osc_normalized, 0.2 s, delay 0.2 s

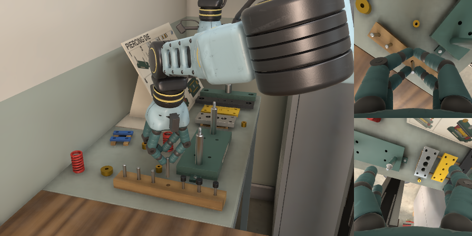R 361 -67 1017, 0 0 -100, 32 -95 0, 112, tips 19 -66 131, 19 66 131, -19 66 131, -19 -66 131. L 384 249 912, 13 -16 -98, -79 -62 0, 0, tips 19 7 130, 19 -7 130, -19 -10 131, -19 10 131. Base. Camera 166 850 1273, 28 -87 -40, -95 -30 -1

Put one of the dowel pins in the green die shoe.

[0.005, -0.003, -0.002, 0.000, 0.000, 0.000, -1.00, 0.000, 0.000, 0.000, 0.000, 0.000, 0.000, 0.000, 0.000, 0.000, 0.000, 0.000, 0.000, -0.071, -0.295, -0.045, 0.002, 0.003, 0.075, 1.00, 0.000, 0.000, 0.000, 0.000, 0.000, 0.000, 0.000, 0.000, 0.000, 0.000, 0.000, 0.000, 0.000, 0.000, 0.000]
